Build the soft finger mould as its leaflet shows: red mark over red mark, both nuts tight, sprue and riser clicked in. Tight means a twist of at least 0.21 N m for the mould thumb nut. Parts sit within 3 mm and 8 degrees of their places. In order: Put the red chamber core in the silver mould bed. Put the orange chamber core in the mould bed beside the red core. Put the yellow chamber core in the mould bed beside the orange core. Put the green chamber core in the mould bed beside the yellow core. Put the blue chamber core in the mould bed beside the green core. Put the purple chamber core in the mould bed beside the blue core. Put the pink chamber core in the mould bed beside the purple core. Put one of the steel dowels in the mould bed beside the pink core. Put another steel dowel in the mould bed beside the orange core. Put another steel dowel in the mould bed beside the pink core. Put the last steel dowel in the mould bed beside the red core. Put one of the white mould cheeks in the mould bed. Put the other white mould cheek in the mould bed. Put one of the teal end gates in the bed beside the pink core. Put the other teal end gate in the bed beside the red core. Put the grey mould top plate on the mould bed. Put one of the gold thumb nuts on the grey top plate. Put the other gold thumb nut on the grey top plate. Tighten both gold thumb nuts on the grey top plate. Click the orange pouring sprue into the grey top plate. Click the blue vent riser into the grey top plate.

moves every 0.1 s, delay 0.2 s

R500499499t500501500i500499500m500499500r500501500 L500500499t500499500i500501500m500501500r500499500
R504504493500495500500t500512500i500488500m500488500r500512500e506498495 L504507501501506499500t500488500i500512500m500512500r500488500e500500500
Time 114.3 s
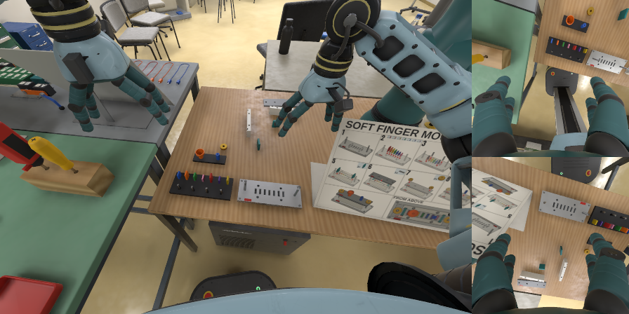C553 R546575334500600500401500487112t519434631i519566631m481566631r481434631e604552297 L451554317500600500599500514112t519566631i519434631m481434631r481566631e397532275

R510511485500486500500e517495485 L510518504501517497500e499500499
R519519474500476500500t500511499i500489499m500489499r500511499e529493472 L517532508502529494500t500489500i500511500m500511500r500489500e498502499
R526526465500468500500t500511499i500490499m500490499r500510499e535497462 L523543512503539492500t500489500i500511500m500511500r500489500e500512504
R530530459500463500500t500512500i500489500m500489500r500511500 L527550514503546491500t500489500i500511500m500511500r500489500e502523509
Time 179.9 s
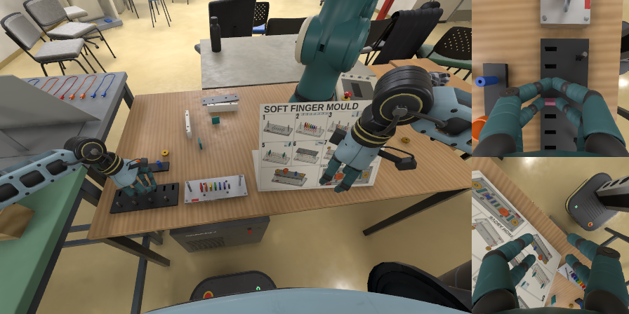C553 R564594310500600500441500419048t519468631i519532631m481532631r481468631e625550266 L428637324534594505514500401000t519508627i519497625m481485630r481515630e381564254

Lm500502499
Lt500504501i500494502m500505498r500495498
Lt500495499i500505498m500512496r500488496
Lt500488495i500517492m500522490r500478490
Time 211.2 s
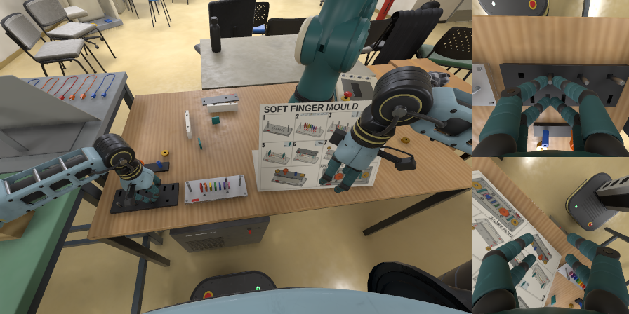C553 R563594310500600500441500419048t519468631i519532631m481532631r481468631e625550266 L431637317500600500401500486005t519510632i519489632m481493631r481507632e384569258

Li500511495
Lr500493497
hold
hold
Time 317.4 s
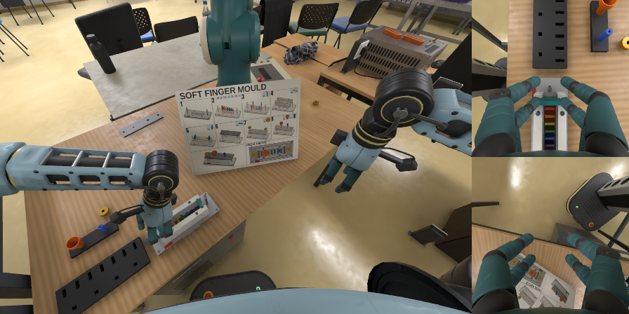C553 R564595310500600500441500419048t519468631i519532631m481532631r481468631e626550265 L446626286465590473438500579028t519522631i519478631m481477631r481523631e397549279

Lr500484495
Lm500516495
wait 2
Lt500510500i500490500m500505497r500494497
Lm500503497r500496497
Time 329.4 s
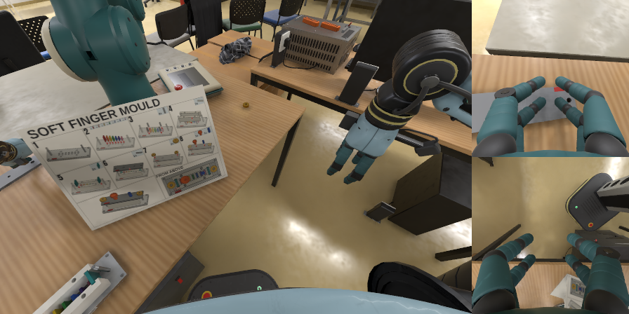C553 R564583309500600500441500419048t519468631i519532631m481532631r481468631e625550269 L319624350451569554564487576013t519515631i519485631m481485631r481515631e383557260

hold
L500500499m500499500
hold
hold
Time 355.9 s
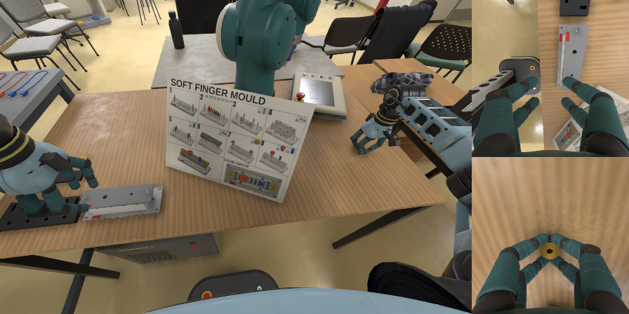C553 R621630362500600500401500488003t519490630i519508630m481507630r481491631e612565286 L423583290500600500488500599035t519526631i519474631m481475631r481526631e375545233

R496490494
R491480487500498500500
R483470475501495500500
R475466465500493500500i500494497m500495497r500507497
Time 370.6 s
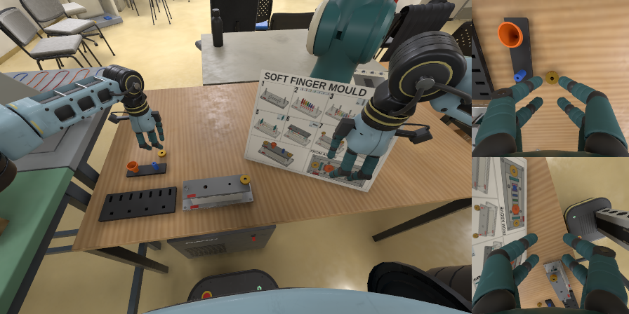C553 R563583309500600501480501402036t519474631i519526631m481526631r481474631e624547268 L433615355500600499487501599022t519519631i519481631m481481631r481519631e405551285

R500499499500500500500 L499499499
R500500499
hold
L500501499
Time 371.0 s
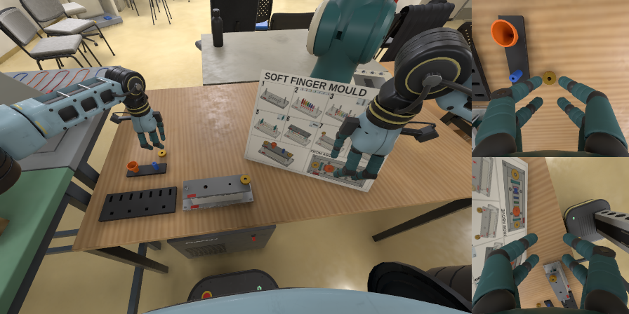C553 R564582309500600500481500402036t519474631i519526631m481526631r481474631e625547267 L433616356500600500487500599022t519519631i519480631m481480631r481519631e405551285

L500508499
L500517498
L499524497
L499526497
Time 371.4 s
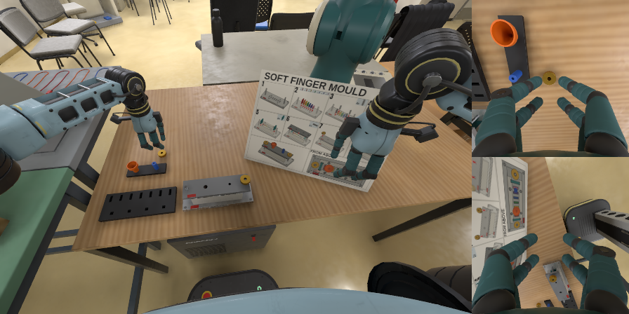C553 R564582309500600500481500402036t519474631i519526631m481526631r481474631e625547267 L433617356500600500487500599022t519519631i519480631m481480631r481519631e405551285

L499522497
L500517498
L500513499
L500511499
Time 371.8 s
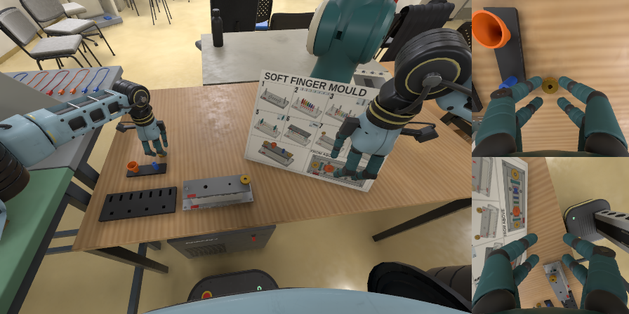C553 R564582309500600500481500402036t519474631i519526631m481526631r481474631e625547267 L433625355500600500487500599022t519519631i519480631m481480631r481519631e406555285

L500507499
hold
hold
Lt500495500i500505500m500505500r500496500
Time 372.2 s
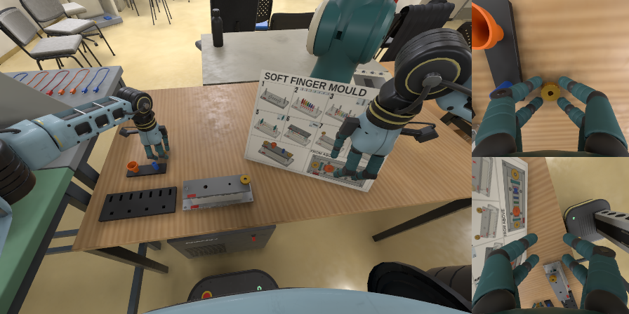C553 R564582309500600500481500402036t519474631i519526631m481526631r481474631e625547267 L433630355500600500487500599022t519519631i519480631m481480631r481519631e406557286

hold
Lt500495500m500505500r500495500
Lt500495500i500505500m500505500r500495500
Lt500495500i500504500m500505500r500496500
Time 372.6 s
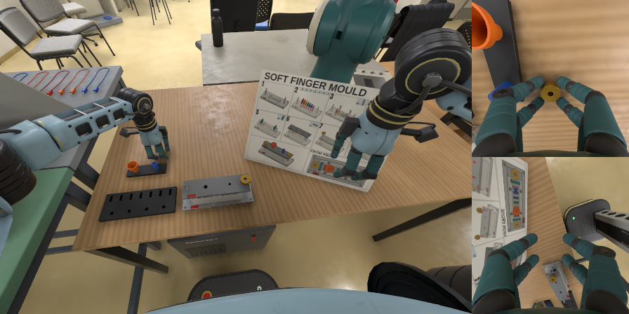C553 R564582309500600500481500402036t519474631i519526631m481526631r481474631e625547267 L433630355500600500487500599016t519516631i519483631m481484631r481517631e406557286

Lt500495500i500504500m500505500r500495500
Lt500499500i500505500m500501500r500495500
Lt500498499i500502499m500503499r500498499
Lt500495497i500506497m500508496r500494497
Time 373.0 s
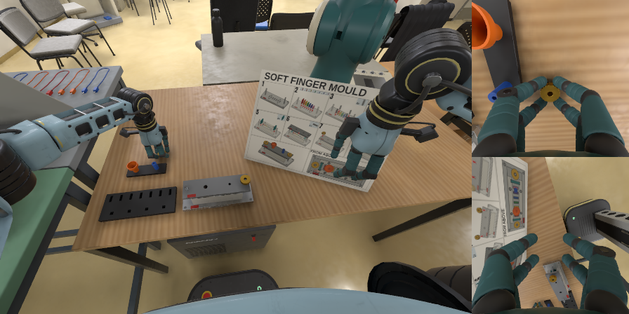C553 R564582309500600500481500402036t519474631i519526631m481526631r481474631e625547267 L433630355500600500487500599007t519511631i519488631m481488631r481512631e406557286

Lt500494497i500507496m500510496r500493496
Lt500495498i500507497r500493497
Lm500506498
hold
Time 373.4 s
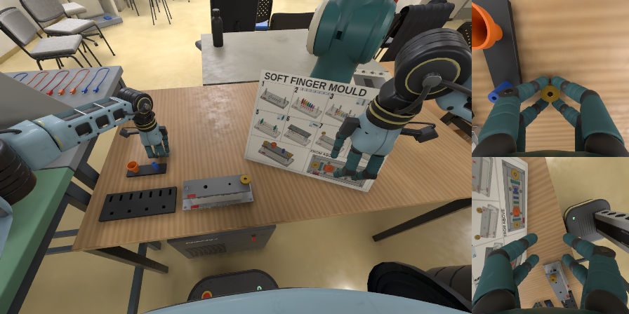C553 R564582309500600500481500402036t519474631i519526631m481526631r481474631e625547267 L433630355500600500487500599002t519508630i519490630m481491630r481509630e406557286

hold
L501491496500502500500
L505482492500507500500
L514477479500520500500
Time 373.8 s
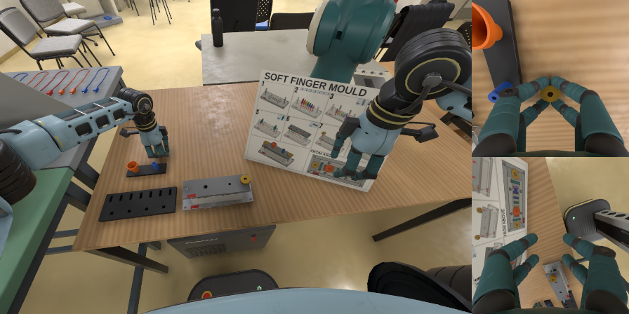C553 R564582309500600500481500402036t519474631i519526631m481526631r481474631e625547267 L433630355500600500487500599001t519508630i519491630m481491630r481509630e406557286

L523477467500533500500
L530478458500542500500e483485488
L533478455499545500500
L534478454499547500500
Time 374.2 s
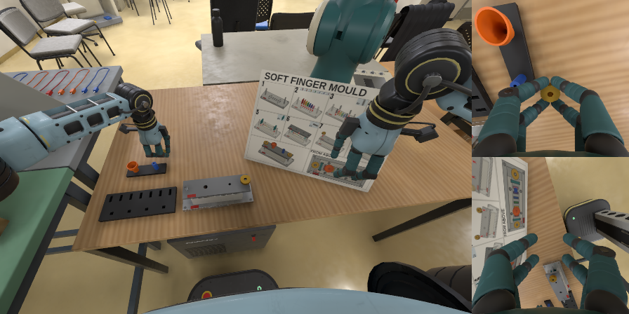C553 R564582309500600500481500402036t519474631i519526631m481526631r481474631e625547267 L438623349500600501508499600001t519508630i519491630m481491630r481509630e402554283

L534478454499547499500
L533479454499547499500
L533479454498547500500
L533479454498547500500
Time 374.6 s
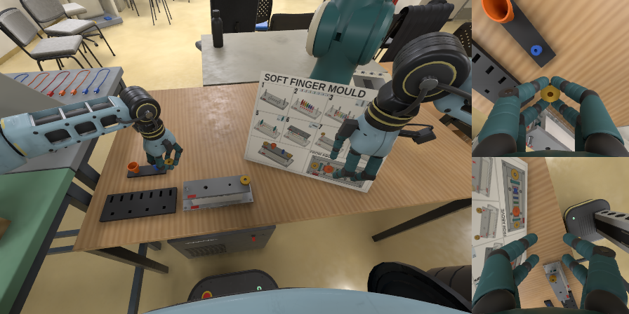C553 R564583309500600500481500402036t519474631i519526631m481526631r481474631e625547267 L450616334500600501560499580001t519508630i519491630m481491630r481509630e397550279

L532481457499545500500
L525491466499535500500e505495504
L516501476499523500500e505499504
L508505487499512500500e502500502
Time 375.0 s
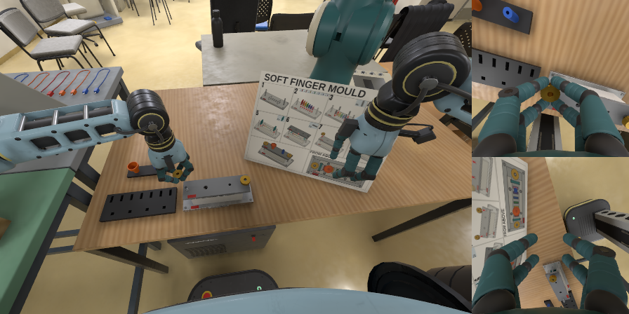C553 R564583309500600500481500402036t519474631i519526631m481526631r481474631e625547267 L462609318500600501594500534001t519508630i519491630m481491630r481509630e396547278

hold
hold
L500500499499500499500
hold
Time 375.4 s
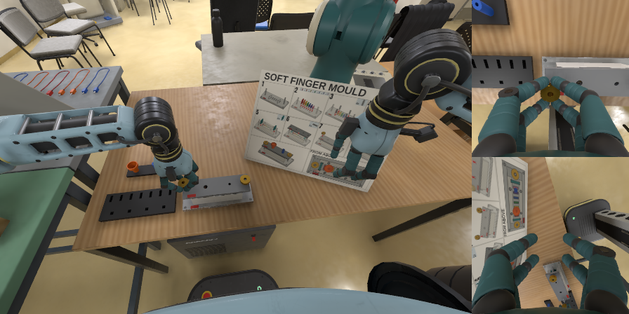C553 R564582309500600500481500402036t519474631i519526631m481526631r481474631e625547267 L466609312500600500599500514001t519508630i519491630m481491630r481509630e398546279

hold
hold
L500501499
L500503499
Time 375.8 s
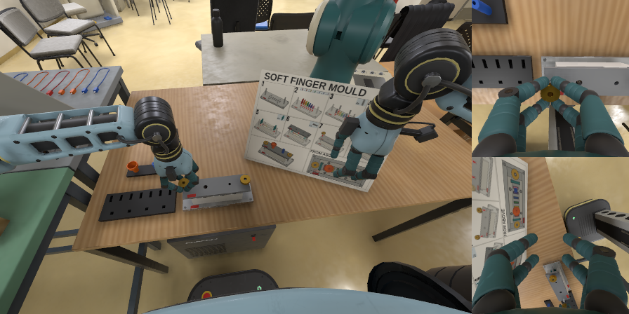C553 R564582309500600500481500402036t519474631i519526631m481526631r481474631e625547267 L466609312500600499599500514001t519508630i519491630m481491630r481509630e397546279

L501504499
L500504499
L500503499
L499503499
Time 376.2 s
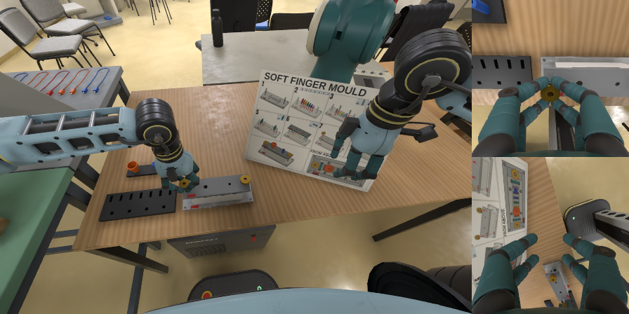C553 R564582309500600500481500402036t519474631i519526631m481526631r481474631e625547267 L466610312500600499599500514001t519508630i519491630m481491630r481509630e398546280

L499503499
L499503499t499497499i501505498m501506497r501495498
L500503499
L500504499
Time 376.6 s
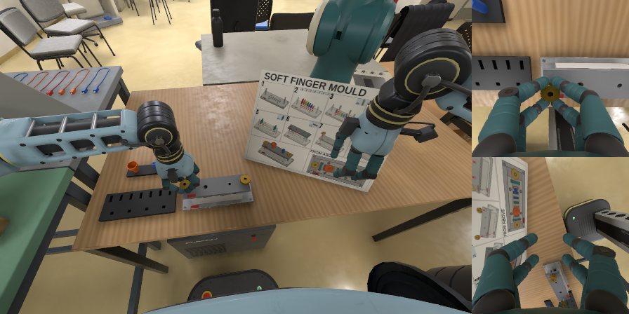C553 R564582309500600500481500402036t519474631i519526631m481526631r481474631e625547267 L466612312500600499599500514001t519508630i519491630m481491630r481509630e398547280

L500504499
L499504499i501505498m501506498r501495498
hold
hold
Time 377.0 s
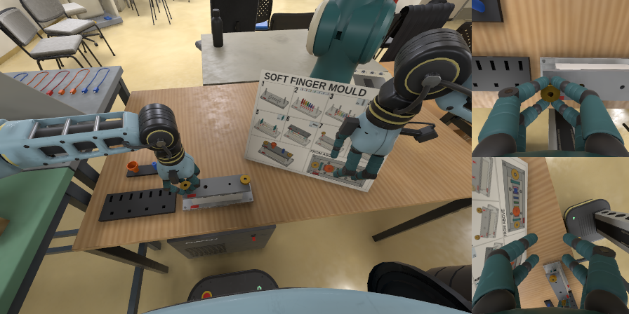C553 R564582309500600500481500402036t519474631i519526631m481526631r481474631e625547267 L466613312500600499599500514001t519508630i519491630m481492630r481509630e398547280

hold
Lt499498499i501503499m501503499r501498499
Lt500499500i500501500m500500499r500500499
Lt500502500i500498500m500498500r500502500
L500500499t500504500i500496500m500496500r500504500
Lt500508500i500492500m500492500r500507500
Lt500509501i500491501m500491501r500509501
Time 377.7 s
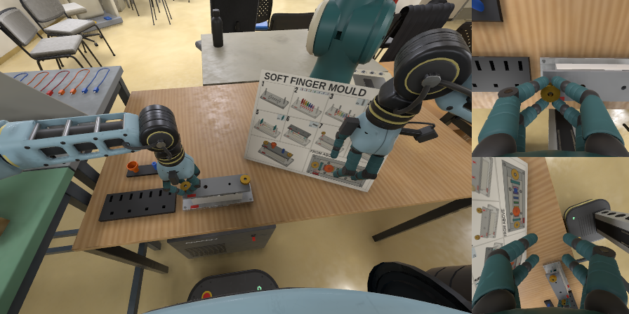C553 R564582309500600500481500402036t519474631i519526631m481526631r481474631e625547268 L466614312500600499599500514004t519509630i519490630m481490630r481510630e398548280

Lr500506501
Lt500502501i500498501m500497501r500502501
hold
Lm500501500
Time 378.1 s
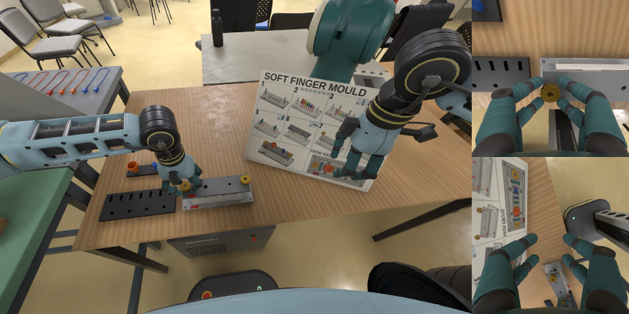C553 R564582309500600500481500402036t519474631i519526631m481526631r481474631e625547267 L466614312500600499599500514021t519518631i519481631m481481631r481518631e398548280

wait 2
R493502500500484500500t500505500i500495500m500495500r500504500 L499500499501480500500
R486505501500467500500 L499500499501459500500
R480508502500454500500t500505500m500495500r500504500 L499500499500445500500
R478509503500450500500t500503500i500497500m500496500r500504500 L500500500500441500500e501498501
R477510503500448500500t500503499i500495499m500494499r500505499e490498520 L500500500500441500500
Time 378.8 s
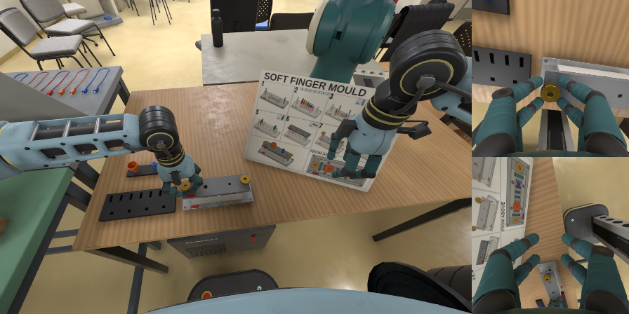C553 R562583310500600500498500400030t519477631i519523631m481523631r481476631e624547270 L466614312500600500594500534020t519518632i519482631m481482631r481518631e398548280

R477510502500447500500t500501500i500498500m500498500r500502500e489498521 L500499499500440500500
R477509502501447501500t500503499i500496499m500495498r500504499 L500499498500440500500
R477509503501447501500t500500501i500501501m500501501r500500501 L499499499500440500500
R478509503500447501500m500502501 L499500499500441500500
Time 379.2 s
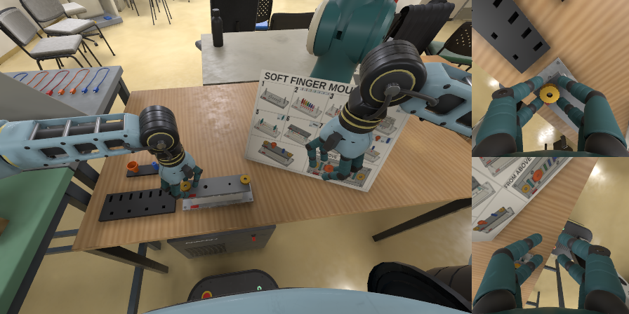C553 R554587311501600500558499419022t519481631i519519630m481518631r481480630e620547277 L466614312500600500547500588020t519518632i519482631m481482631r481518631e398547280

R477509503500447500500m500502501 L500500499500441500500
R477509502500447500500t500499500m500501500 L500500499500441500500
R477510502501447501500 L500499499500441500500
R478510503501447501500 L499499499500441500500e500498500
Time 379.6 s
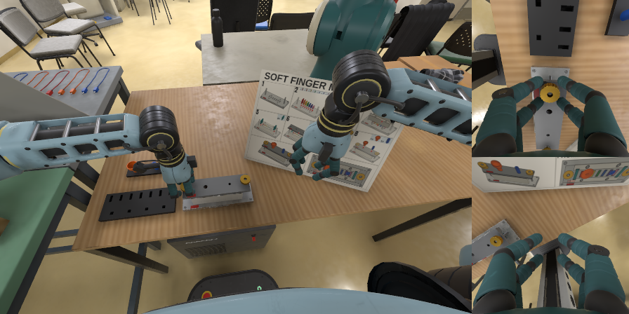C553 R546590312500600500596500472022t519481631i519519631m481519631r481481631e615548285 L466614312500600500474499597020t519518632i519482631m481482631r481518631e398548280

R478509502500447501500e485503517 L500500499500440500500
R478509502500447500500 L500500499500440500500
R477509503500447500500 L500499499500444500500
R477510503500447501500 L499500499500461500500
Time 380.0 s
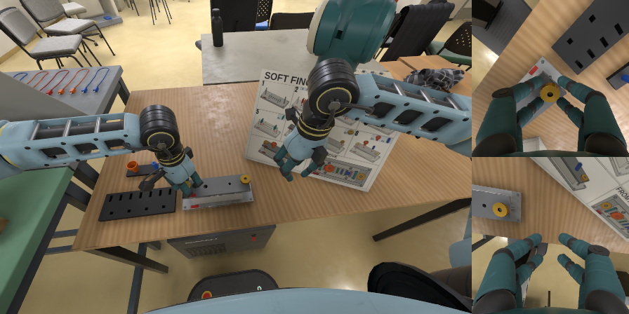C553 R538594313500600500593500537023t519480631i519520631m481519631r481480631e610550292 L466613312499600500416499554020t519518632i519482631m481482631r481518631e398547280

R477509503500447501500
R478509502501447501500
R478509502501447501500 L500499499
R478510502500447501500e480502513
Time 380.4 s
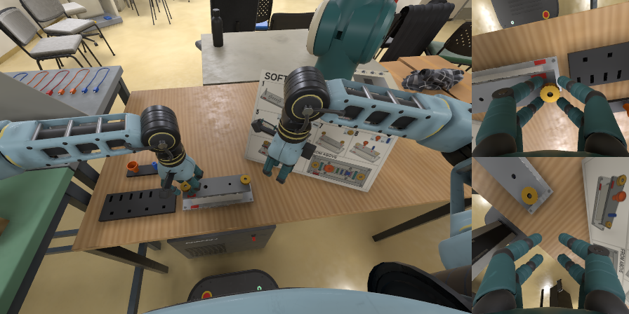C553 R530598315500600499550501586023t519480631i519520631m481519631r481480631e603552298 L466614312499600500400499505020t519518632i519482631m481482631r481518631e398548280

R478510503500447500500
R477509503500447500500
R477509503501447501500
R477509502500447501500
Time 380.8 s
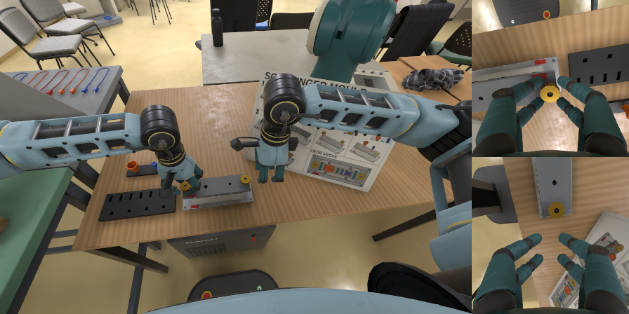C553 R522601316501600499486501599023t519480631i519520631m481519631r481480631e596553303 L466613312499600500400499504020t519518632i519482631m481482631r481518631e398548280

R479510502500448501500
R481511502500454501500
R485512502501463501500
R491508501501478500500
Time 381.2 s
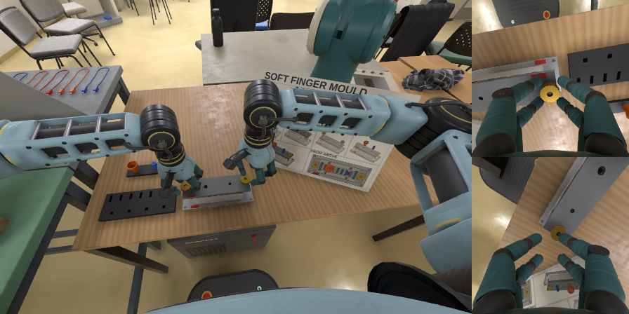C553 R513605317501600499428501570023t519480631i519520631m481519631r481480631e588555306 L467613312499600500400499504020t519518632i519482631m481482631r481518631e398548280

R496504499501490500500
hold
hold
R501499499
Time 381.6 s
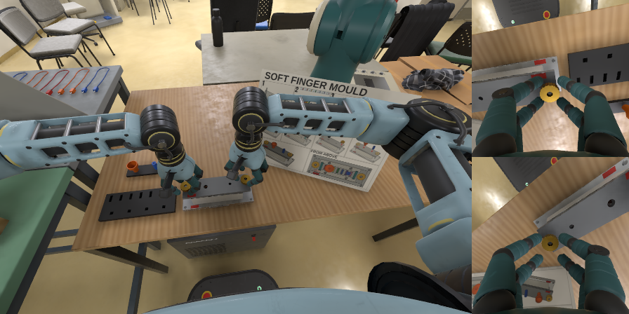C553 R509608318501600500409501542023t519480631i519520631m481519631r481480631e585556308 L467613312499600500400499504020t519518632i519482631m481482631r481518631e399548280

R501500499500500500500t500501499i500498499m500498499r500502499 L500500499500499500500
R501504499500497500500t500505499i500492498m500493498r500507498 L501500499500494499500
R500509499500493500500t500501500i500499500m500499500r500501500 L501499499500490499500
R500513499500491500500t500502500i500495499m500496499r500504499 L501499499500491499500
